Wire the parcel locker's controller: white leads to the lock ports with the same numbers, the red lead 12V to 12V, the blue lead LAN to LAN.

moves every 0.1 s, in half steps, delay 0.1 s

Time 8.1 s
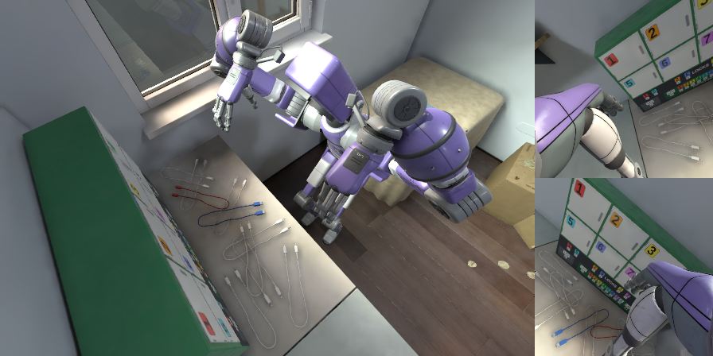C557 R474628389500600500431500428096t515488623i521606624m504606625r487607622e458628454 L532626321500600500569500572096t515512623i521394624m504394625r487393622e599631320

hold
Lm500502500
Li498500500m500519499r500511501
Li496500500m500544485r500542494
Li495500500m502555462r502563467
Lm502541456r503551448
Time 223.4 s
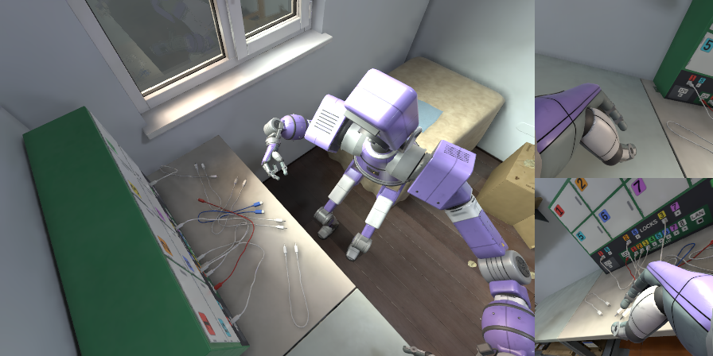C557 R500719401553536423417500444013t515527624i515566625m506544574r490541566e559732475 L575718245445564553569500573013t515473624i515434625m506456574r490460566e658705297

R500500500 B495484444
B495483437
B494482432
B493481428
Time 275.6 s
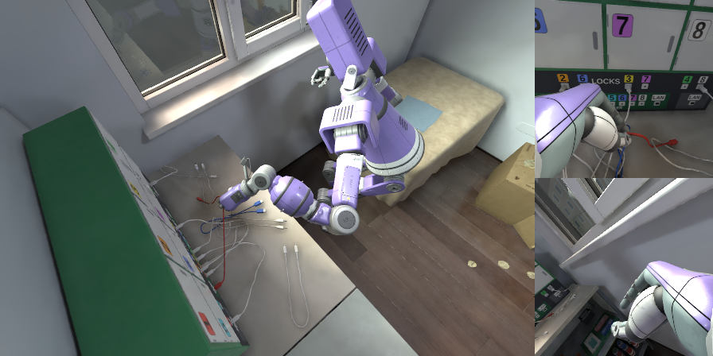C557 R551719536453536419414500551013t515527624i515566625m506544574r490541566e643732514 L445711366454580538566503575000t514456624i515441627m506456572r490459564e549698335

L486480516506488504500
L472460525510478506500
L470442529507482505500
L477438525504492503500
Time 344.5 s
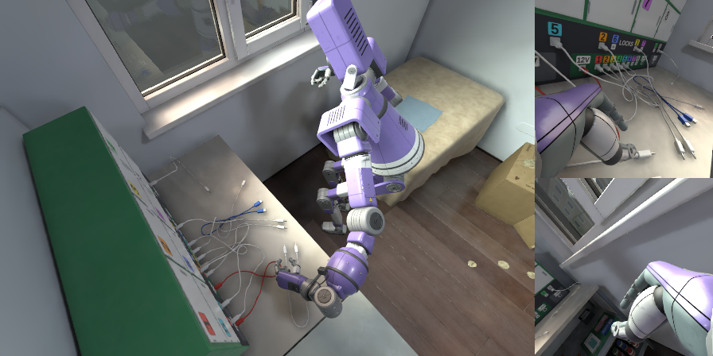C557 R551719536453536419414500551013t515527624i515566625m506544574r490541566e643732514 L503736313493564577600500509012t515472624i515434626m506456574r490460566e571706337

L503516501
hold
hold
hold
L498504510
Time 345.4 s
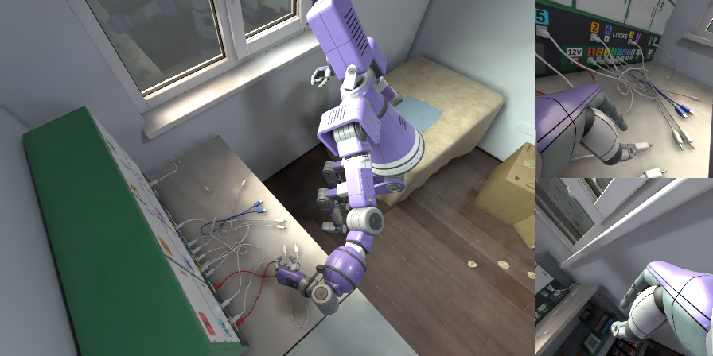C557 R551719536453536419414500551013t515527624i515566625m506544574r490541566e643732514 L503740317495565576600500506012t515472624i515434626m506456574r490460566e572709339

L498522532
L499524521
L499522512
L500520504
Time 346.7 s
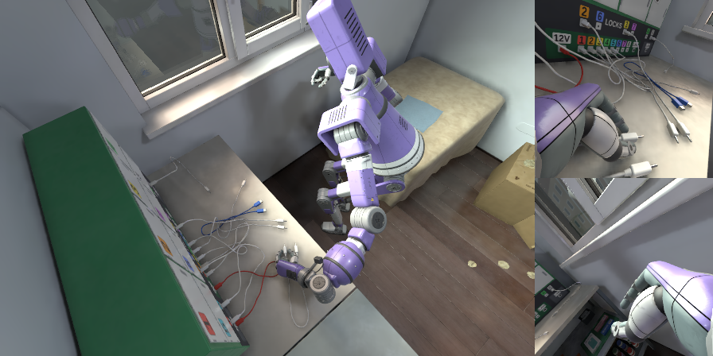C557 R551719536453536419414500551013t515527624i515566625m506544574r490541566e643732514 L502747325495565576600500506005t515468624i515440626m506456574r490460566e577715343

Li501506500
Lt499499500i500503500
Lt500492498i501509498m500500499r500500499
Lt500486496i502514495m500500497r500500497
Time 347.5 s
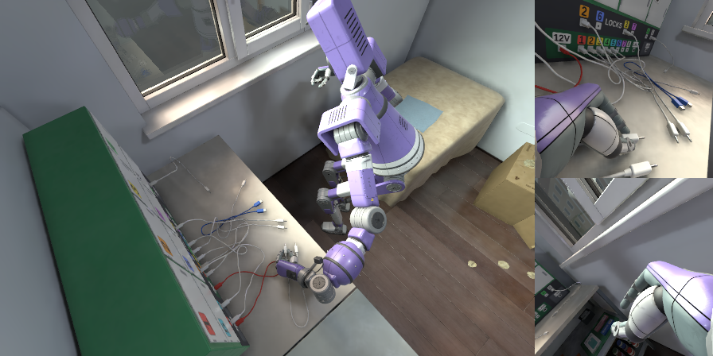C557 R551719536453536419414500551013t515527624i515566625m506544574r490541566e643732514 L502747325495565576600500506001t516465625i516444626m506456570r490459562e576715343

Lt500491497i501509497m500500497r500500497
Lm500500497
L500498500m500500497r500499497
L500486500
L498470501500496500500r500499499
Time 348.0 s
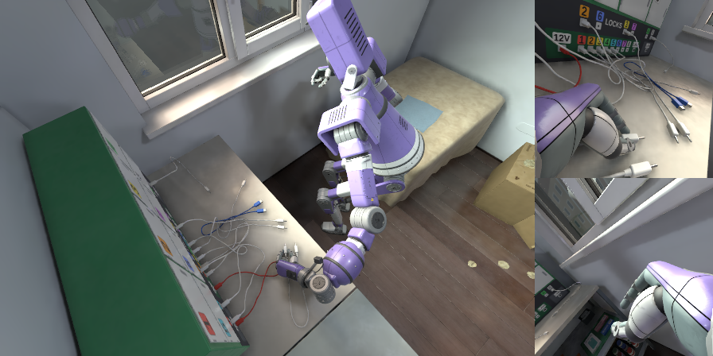C557 R551719536453536419414500551013t515527624i515566625m506544574r490541566e643732514 L502747325495565576600500506001t515466625i516443626m507456566r490459559e577715343

L493454504500486500500
L488446508500476500500e539498507
L480442513500470500500e546498510
L474442515501464502500
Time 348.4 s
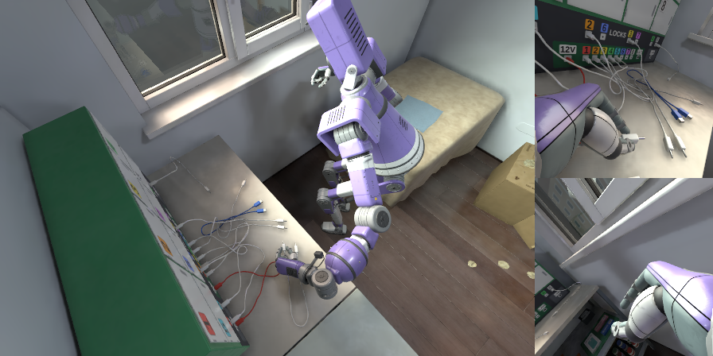C557 R551719536453536419414500551013t515527624i515566625m506544574r490541566e643732514 L501739325489565575599500515001t515466625i516443626m507456566r490458558e581714343

L472448516501462502500
L472454519500462500500
L469460518500462500500
L467464519500460500500
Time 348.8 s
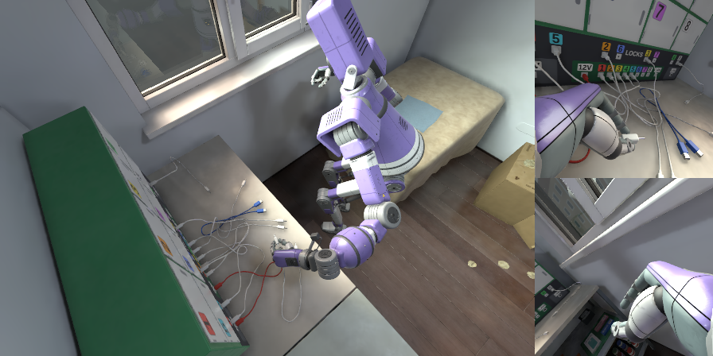C557 R551719536453536419414500551013t515527624i515566625m506544574r490541566e643732514 L493727329467565568590500544001t515466625i516443626m507456566r490458558e592714347

L466470517503460501500
L464474518503460501500
L464478518501462502500
L464478518500462500500
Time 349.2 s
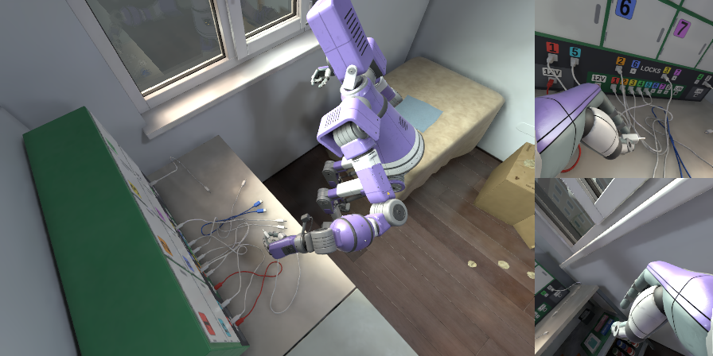C557 R551719536453536419414500551013t515527624i515566625m506544574r490541566e643732514 L486721332451565558576499565001t515466625i516443626m507456566r490458558e595713347

L464480518500462500500
L462482517500460500500
L461484515501460502500
L463486515500460500500
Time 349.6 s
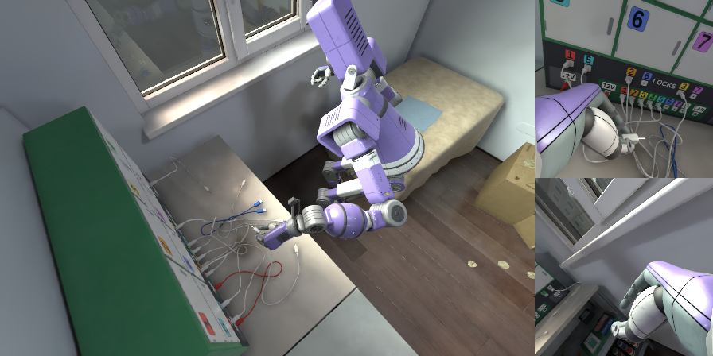C557 R551719536453536419414500551013t515527624i515566625m506544574r490541566e643732514 L478717335437565542555500583001t515466625i516443626m507456566r490458558e592713346

L461486515500460500500
L460488514500460500500
L456490511500460500500m500500499
L457492508500462500500
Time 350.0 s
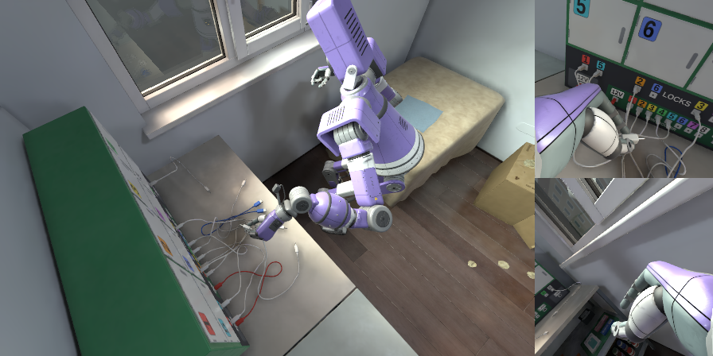C557 R551719536453536419414500551013t515527624i515566625m506544574r490541566e643732514 L468714338426565520526500597001t515466625i516443626m507456566r490458558e576716343

L455492505500462500500
L453496501500462500500
L452500498500460500500i502510497
L454504494500462500500i501509497
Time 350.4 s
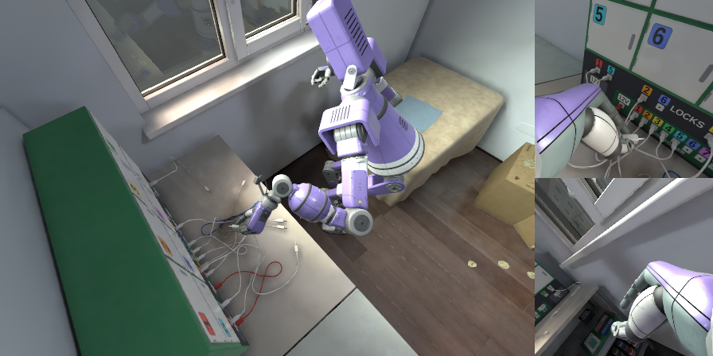C557 R551719536453536419414500551013t515527624i515566625m506544574r490541566e643732514 L458713338424564499498500600001t515466625i516443626m507456565r490458558e557710339

L453506488500462500500
L454510485500462500500e418432492
L460512482500466500500t502490498i502510497e426436500
L463512476500468500500t502489497i502511496r500499499e434462511
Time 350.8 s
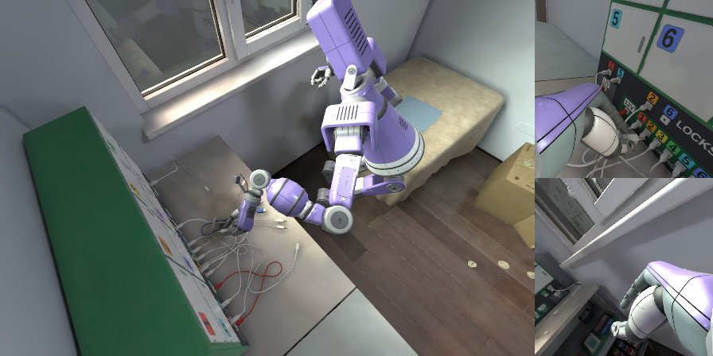C557 R551719536453536419414500551013t515527624i515566625m506544574r490541566e643732514 L449714334427564477470500595001t515466625i516443626m507456565r490458558e540697338

L462514474500468500500m500499499e436516533
L452516473500466500500t501491498i501509497e424546554
L444518474502466499500t501490497i501510497e419548566
L444518474500470500500t502489497i502511497
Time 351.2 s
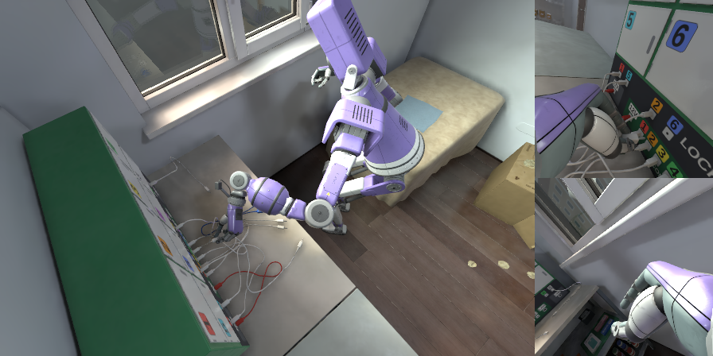C557 R551719536453536419414500551013t515527624i515566625m506544574r490541566e643732514 L442717328433564462450500587002t515466625i516443626m507455564r490457557e529701344

L452516475500478500500t501487496i502513495m500500499r500500499
L462512479500488500500t502486496i503515495
L477508485498496501500t502485495i503516494
L489504492t502486496i502514495
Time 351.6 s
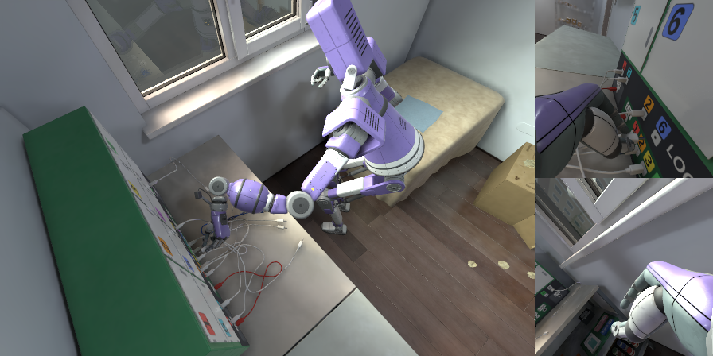C557 R551719536453536419414500551013t515527624i515566625m506544574r490541566e643732514 L431720322442565451436500577001t515465625i517443626m507455563r490457556e515705356

Lt501491497i500510496
Li500509497
Lm500501501r500500501
L497500499503498501500
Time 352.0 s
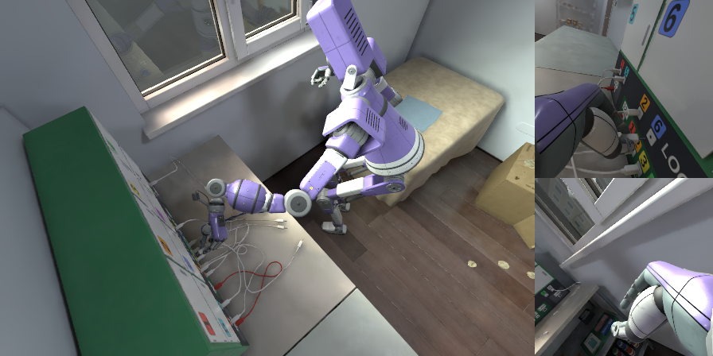C557 R551719536453536419414500551013t515527624i515566625m506544574r490541566e643732514 L430720321441564451436500577002t515466625i516443626m507455563r490457556e515705356

L494498496505494502500t502491498m500500502
L491496496505494502500
L491496496
L493500495
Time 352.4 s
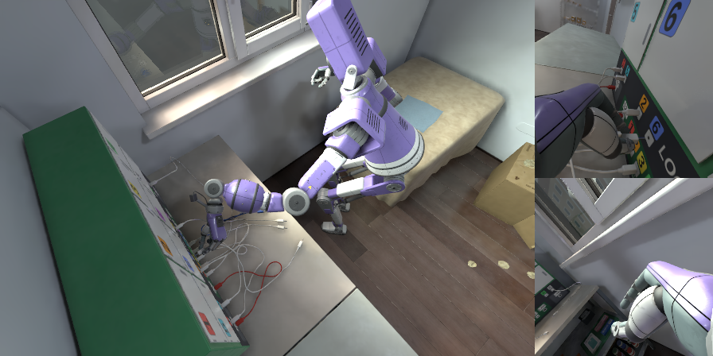C557 R551719536453536419414500551013t515527624i515566625m506544574r490541566e643732514 L429720321442565451433498575001t515465625i516443626m507455565r490457557e513704358

L495502496
L497502495
L497502495
L497502495
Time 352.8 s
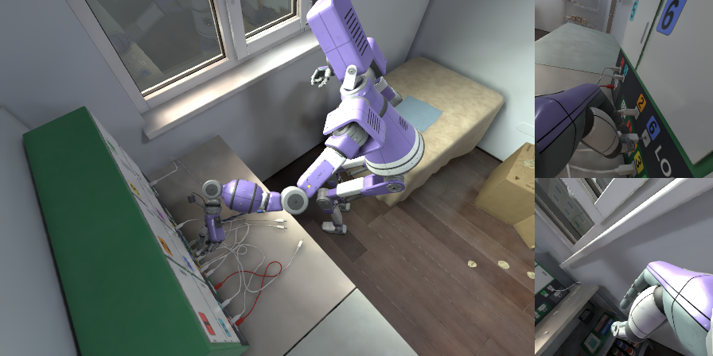C557 R551719536453536419414500551013t515527624i515566625m506544574r490541566e643732514 L428720319442565451433497575002t515465625i516443626m507455565r490457557e512704359

L496500497
L495500498
hold
hold
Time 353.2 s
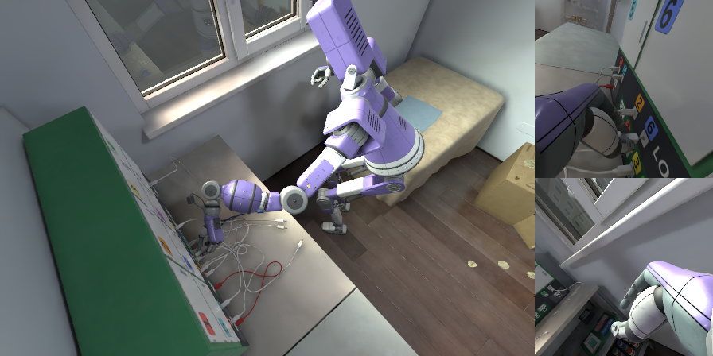C557 R551719536453536419414500551013t515527624i515566625m506544574r490541566e643732514 L427720319442565451433497574001t515465625i516443626m507455565r490457557e511704360

hold
L496498497t501490497i502512496m500501500r500501501
L494498496t502485495i503517494
L492500497t503481493i504520492m500500499r500500499
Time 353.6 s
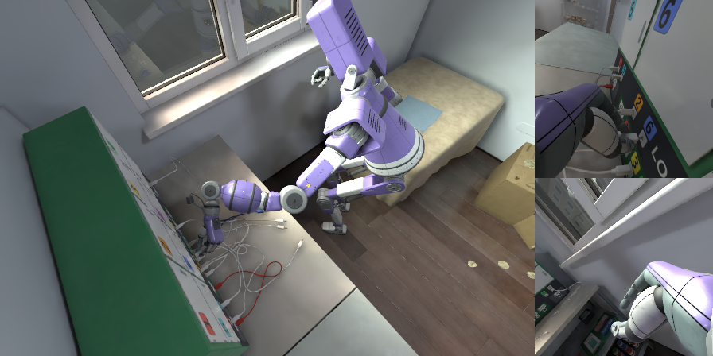C557 R551719536453536419414500551013t515527624i515566625m506544574r490541566e643732514 L427720319442565451433497574001t515465625i516443626m507456565r490458558e511704360

L491502496t503478492i504524490m500499498
L491500496t503475490i503527487
L489502496t503472488i501530485r500499499
L487504497t505469486i504532483m500500499
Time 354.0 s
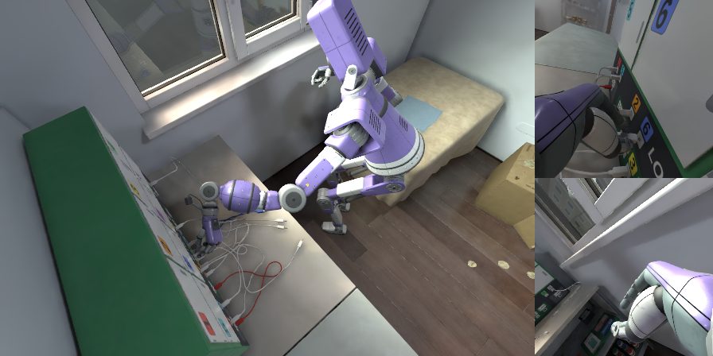C557 R551719536453536419414500551013t515527624i515566625m506544574r490541566e643732514 L426720318443565450433498574000t513464624i517443626m507455563r490457556e509703361

L486504498t507466484i506535481
L486502498
L487504497t507466484
L488504499
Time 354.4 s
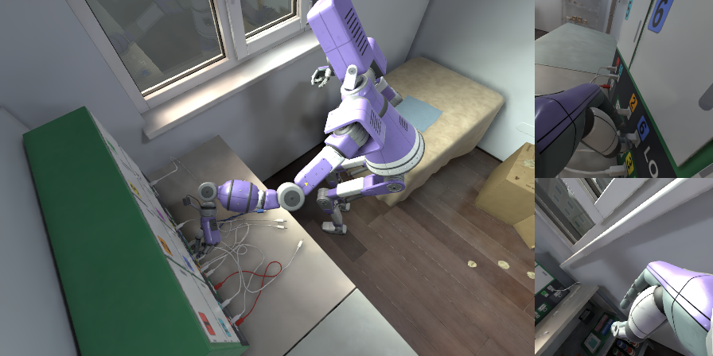C557 R551719536453536419414500551013t515527624i515566625m506544574r490541566e643732514 L425720317443565450433498574000t512463624i516443626m507455563r490457556e508703362

hold
hold
L496502497t505475489i505528487
L501502497t502491497i502510497
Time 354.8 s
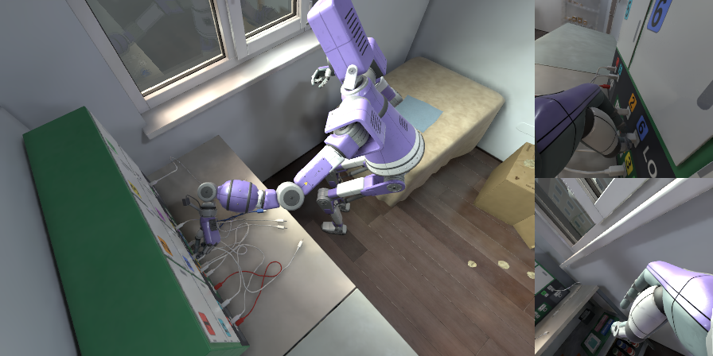C557 R551719536453536419414500551013t515527624i515566625m506544574r490541566e643732514 L425720317443565450433498574000t512463624i516443626m507455563r490457556e508702362

Lt500501500i500499500
Lt500501500
Lt500501500i499498500
Lt500501500i499498500
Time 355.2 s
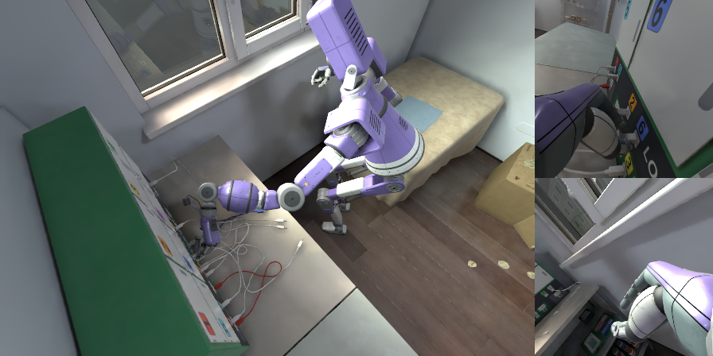C557 R551719536453536419414500551013t515527624i515566625m506544574r490541566e643732514 L425720317442565451433497574003t512466625i516440627m507455563r490457556e509703361

Lt501505499i499494499m500500502r500501501
Lt502509500i499492499m500499504r500501505
Lt502507500i499494499m500500505r500503507
Lt502503500i500498499m500502507r500502507
L503498501i500501500r500501505
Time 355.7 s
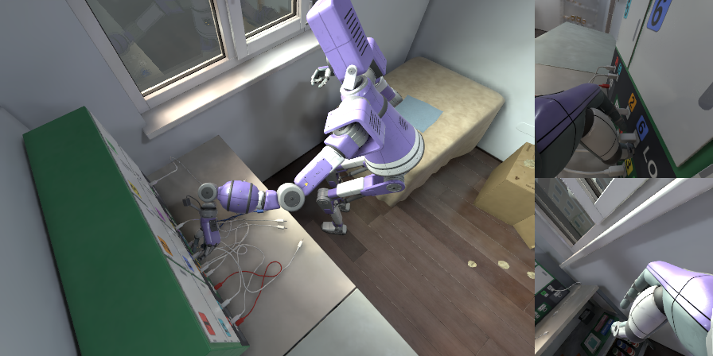C557 R551719536453536419414500551013t515527624i515566625m506544574r490541566e643732514 L425720317442565451433497575014t514473624i515433626m507454566r490458560e509703361

L510490506500502500500t501499500m499500503
L518482513500506500500m499500502r500500502
L527480518500514500500m500500502
L532480519500524500500m500500502
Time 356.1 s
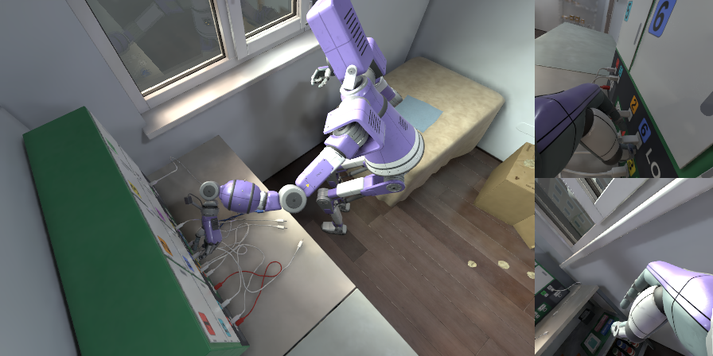C557 R551719536453536419414500551013t515527624i515566625m506544574r490541566e643732514 L427717319441565452436497577012t515473624i515434626m506456572r490460566e513703357

L537484519500532500500m500500502e569484433
L537488519500534500500
L534490519500534500500
L531494518502534499500e569460447
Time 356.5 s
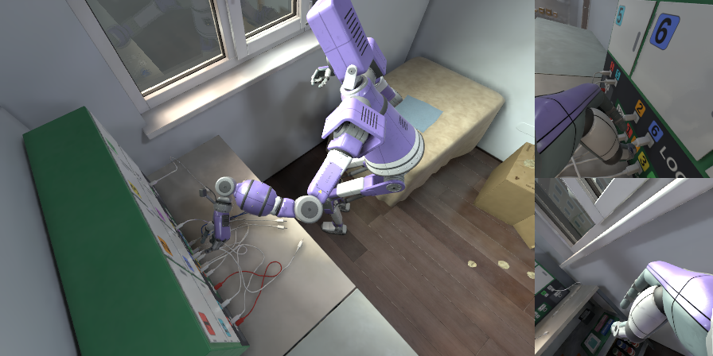C557 R551719536453536419414500551013t515527624i515566625m506544574r490541566e643732514 L435714324431564467455498589012t515472624i515434626m506457574r490460566e529699343

L527496518502534499500e566480462
L528498519500536500500e566506475
L531502518499536498500
L534502514499536498500
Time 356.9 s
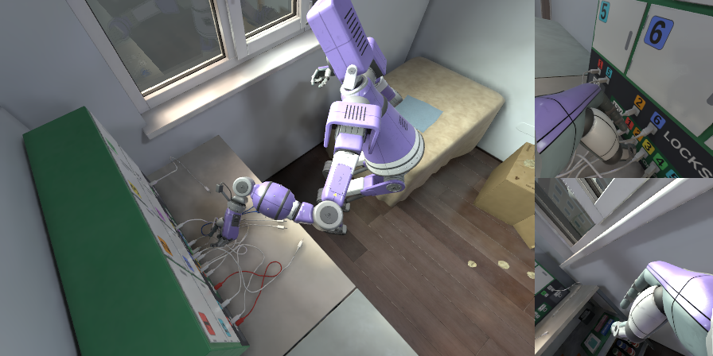C557 R551719536453536419414500551013t515527624i515566625m506544574r490541566e643732514 L440714328425564483476497597012t515472624i515434626m506457574r490460566e539697338

L536500513500536500500
L537500515501536502500
L538502517500538500500
L533502517500538500500
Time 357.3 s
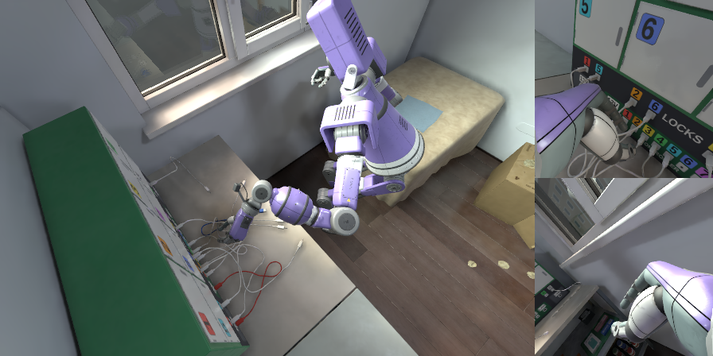C557 R551719536453536419414500551013t515527624i515566625m506544574r490541566e643732514 L447714332424565503502497600012t515472624i515434626m506457574r490460566e553707339

L533504517500540500500
L533504517500540500500e559514506
L534504519498538501500e558506504
L534502519501538502500
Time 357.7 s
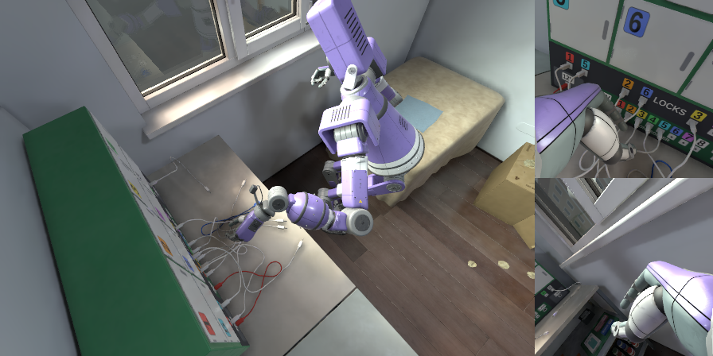C557 R551719536453536419414500551013t515527624i515566625m506544574r490541566e643732514 L455714337429565527534498594012t515472624i515434626m506457574r490460566e569713341

L534502519501540502500
L533502517500540500500
L532502519500538500500
L532504519500538500500
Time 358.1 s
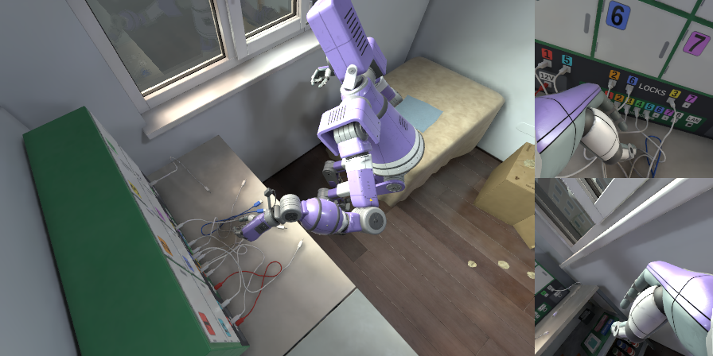C557 R551719536453536419414500551013t515527624i515566625m506544574r490541566e643732514 L463715342439565546559498581012t515472624i515434626m506457574r490460566e578712341

L532504519500540500500
L531502518500540500500
L531500520500538500500
L531502520500540500500
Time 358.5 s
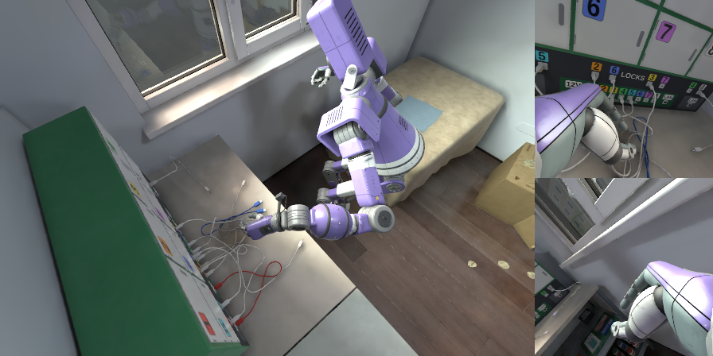C557 R551719536453536419414500551013t515527624i515566625m506544574r490541566e643732514 L469715346451565559577499564012t515472624i515434626m506457574r490460566e582711342

L531504520500540500500
L531502520501540502500
L531502522501540502500
L531502522500540500500
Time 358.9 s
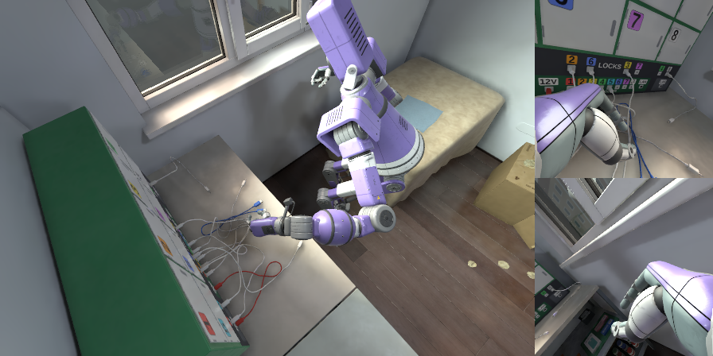C557 R551719536453536419414500551013t515527624i515566625m506544574r490541566e643732514 L476716351470564570592499540012t515472624i515434626m506457574r490460566e582711342

L529502521500538500500
L529502521500538500500
L530504523500540500500
L530504523500540500500
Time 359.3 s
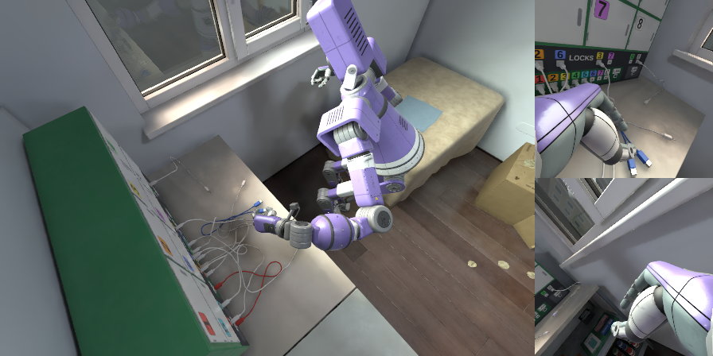C557 R551719536453536419414500551013t515527624i515566625m506544574r490541566e643732514 L485716356493564576600500510012t515472624i515434626m506457574r490460566e579711341

L530502523500540500500
L530502523500538500500
L531502522500538500500
L530502523500538500500
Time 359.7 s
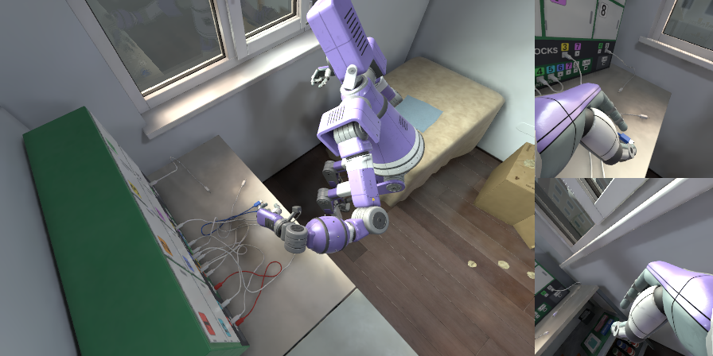C557 R551719536453536419414500551013t515527624i515566625m506544574r490541566e643732514 L491717361512564576599500484012t515472624i515434626m506457574r490460566e576710340

L531502525499540498500e484476486
L531502525499540498500e486474485
L531502525500538500500e484482490
L529502521502532499500
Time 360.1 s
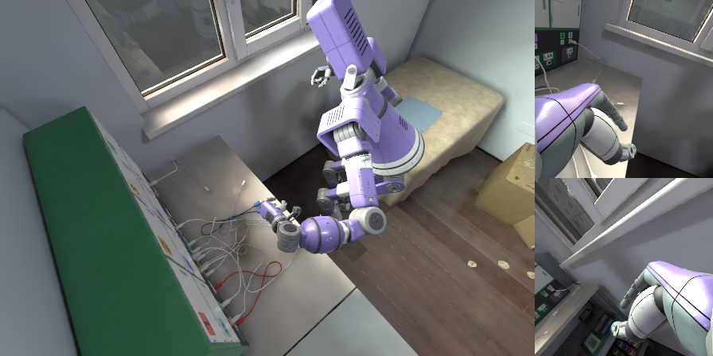C557 R551719536453536419414500551013t515527624i515566625m506544574r490541566e643732514 L499717366535564568589500454012t515472624i515434626m506457574r490460566e572706337

L525502519502526499500
L519502515500520500500
L514500511500512500500
L507500505500506500500
